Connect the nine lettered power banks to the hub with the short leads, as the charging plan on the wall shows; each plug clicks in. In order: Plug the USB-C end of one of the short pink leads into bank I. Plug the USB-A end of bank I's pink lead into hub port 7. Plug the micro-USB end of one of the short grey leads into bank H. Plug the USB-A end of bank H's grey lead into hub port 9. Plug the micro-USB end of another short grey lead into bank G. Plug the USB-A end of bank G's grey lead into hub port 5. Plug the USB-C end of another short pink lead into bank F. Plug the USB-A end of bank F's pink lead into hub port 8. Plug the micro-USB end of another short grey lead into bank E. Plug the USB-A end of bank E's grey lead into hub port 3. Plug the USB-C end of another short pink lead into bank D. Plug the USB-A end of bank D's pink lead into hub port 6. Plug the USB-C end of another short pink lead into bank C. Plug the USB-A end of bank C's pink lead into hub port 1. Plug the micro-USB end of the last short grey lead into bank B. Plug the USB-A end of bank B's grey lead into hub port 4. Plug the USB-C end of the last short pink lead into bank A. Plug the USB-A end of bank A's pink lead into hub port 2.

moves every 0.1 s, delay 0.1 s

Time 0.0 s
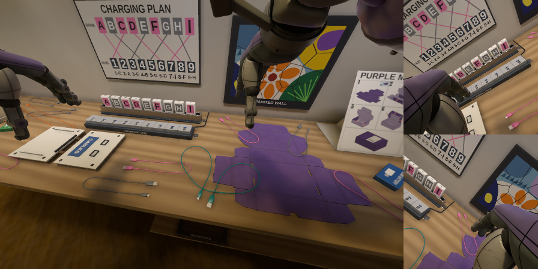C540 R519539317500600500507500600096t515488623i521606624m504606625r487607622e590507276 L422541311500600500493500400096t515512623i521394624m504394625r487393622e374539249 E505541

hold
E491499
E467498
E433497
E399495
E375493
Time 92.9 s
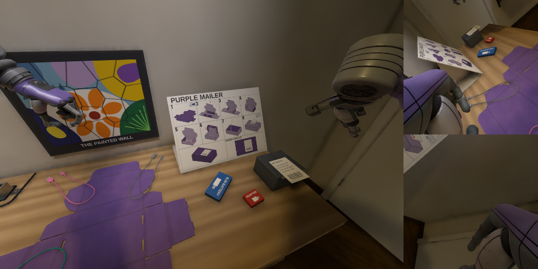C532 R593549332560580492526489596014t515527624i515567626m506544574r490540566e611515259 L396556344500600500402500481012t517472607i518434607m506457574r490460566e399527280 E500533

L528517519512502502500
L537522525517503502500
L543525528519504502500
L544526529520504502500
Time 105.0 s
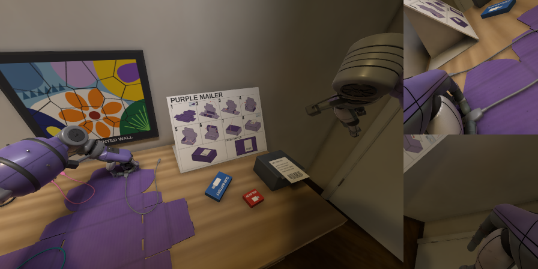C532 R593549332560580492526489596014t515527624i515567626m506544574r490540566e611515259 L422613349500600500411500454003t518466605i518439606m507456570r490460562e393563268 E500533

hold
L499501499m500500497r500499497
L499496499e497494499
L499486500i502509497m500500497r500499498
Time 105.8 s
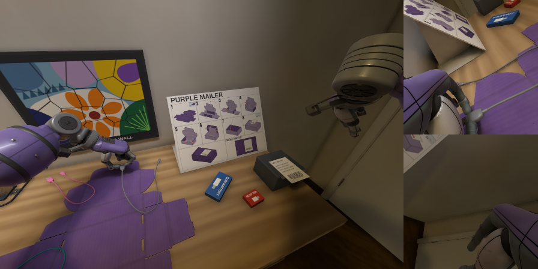C532 R593549332560580492526489596014t515527624i515567626m506544574r490540566e611515259 L422602348500600500411500454003t518467606i519440608m507456564r490459557e391558268 E500533

L514437500493487494500
L518438500491483493500e501476508
L519438499490481492500e501474507
L519438499490481492500
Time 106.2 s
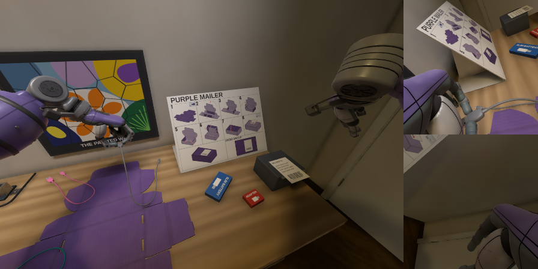C532 R593549332560580492526489596014t515527624i515567626m506544574r490540566e611515259 L429574348510599490423502437004t518466606i519440608m507455563r490458556e390549270 E500533

L519437499491481491500
L519438499492481490500
L519437499492481489500
L519439499493482489500
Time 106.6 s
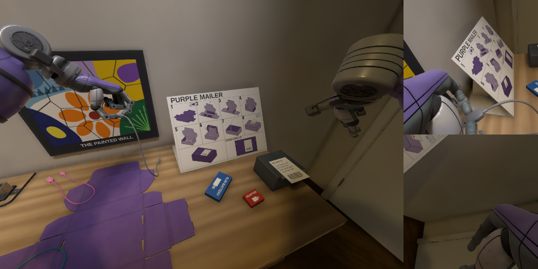C532 R593549332560580492526489596014t515527624i515567626m506544574r490540566e611515259 L437548347527595483443501418004t518466606i519440608m507455563r490458556e392539274 E500533

L519438499494481489500e507474505
L520440497495481489500e506473504
L523440497495480488500e509473505
L531449496496479488500e509480505
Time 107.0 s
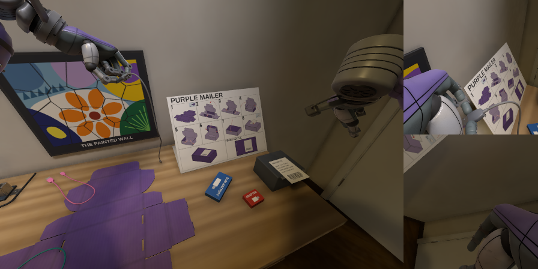C532 R593549332560580492526489596014t515527624i515567626m506544574r490540566e611515259 L446522347545588485467501405004t518466606i519440608m507455563r490458556e395529277 E500533

L541458495497478487500e507484503
L551467493499477487500
L557474493500476487500
L560475493501476486500
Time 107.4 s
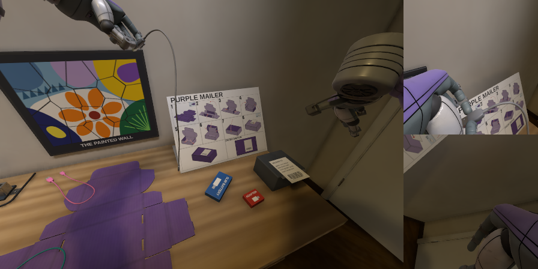C532 R593549332560580492526489596014t515527624i515567626m506544574r490540566e611515259 L461506345561579497494501400004t518466606i519440608m507455563r490458556e399521278 E500533

L560476492501476486500
L561476492502475486500
L563475491504475487500e540470514
L563476492505475487500e547466512
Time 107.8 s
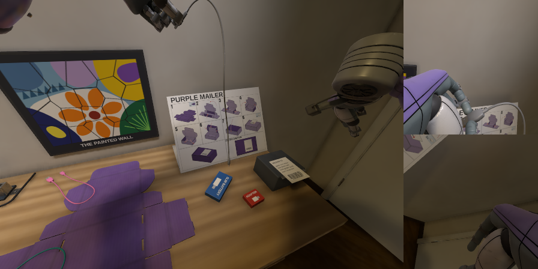C532 R593549332560580492526489596014t515527624i515567626m506544574r490540566e611515259 L490494343572565525533501406004t518466606i519440608m507455563r490458556e408514283 E500533

L561476492506476488500
L560477492507476489500t501492497i501509495r500499500
L558478492507477490500
L548482493506481492500
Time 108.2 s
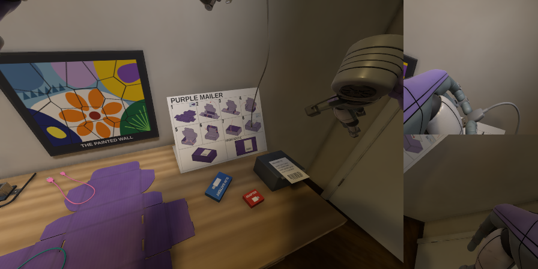C532 R593549332560580492526489596014t515527624i515567626m506544574r490540566e611515259 L515484341567550555563501422004t518466606i519440608m507455563r490457556e431501288 E500533

L533487495505487494500
L516493498503493496500
Le506494496
hold
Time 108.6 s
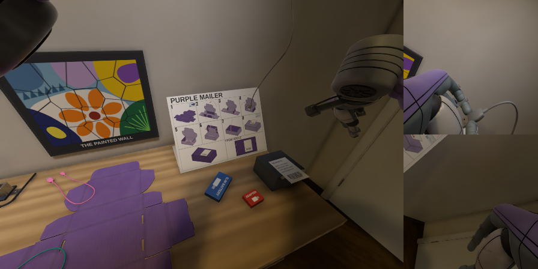C532 R593549332560580492526489596014t515527624i515567626m506544574r490540566e611515259 L526479340561542568575500433004t518467606i519440608m507455563r490457556e450494286 E500533

hold
L500500500500500500500
hold
hold
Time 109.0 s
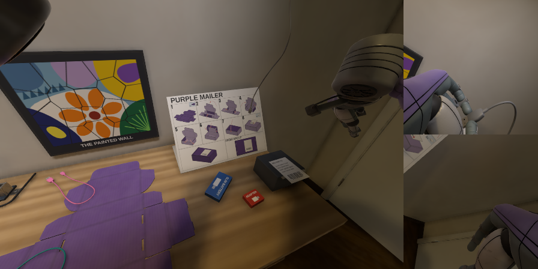C532 R593549332560580492526489596014t515527624i515567626m506544574r490540566e611515259 L526479340561542568575500433004t518467606i519440608m507455563r490457556e450493286 E500533

hold
hold
hold
hold
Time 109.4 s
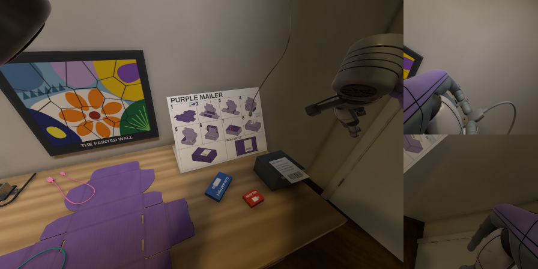C532 R593549332560580492526489596014t515527624i515567626m506544574r490540566e611515259 L526479340561542568575500433004t518467606i519440608m507455563r490457556e450493286 E500533

hold
hold
hold
hold
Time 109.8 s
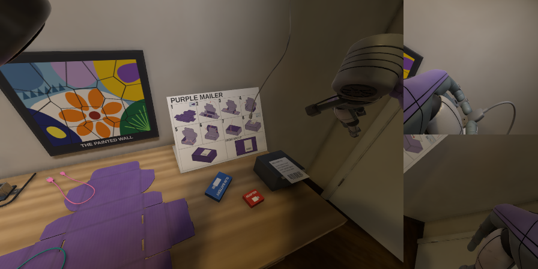C532 R593549332560580492526489596014t515527624i515567626m506544574r490540566e611515259 L526479340561542568575500433004t518467606i519440608m507455563r490457556e450493286 E500533

B500501500
B499504501
B498509503
L499500499 B496513504
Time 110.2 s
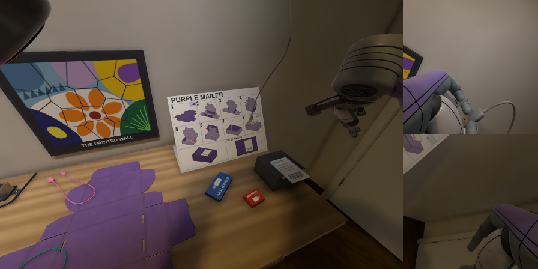C532 R593549332560580492526490596014t515527624i515567626m506544574r490540566e611515258 L526479340561542568575500433004t518467606i519440608m507455563r490457556e450493286 E500533

B495517505
B494521506
B494524507
B493527508
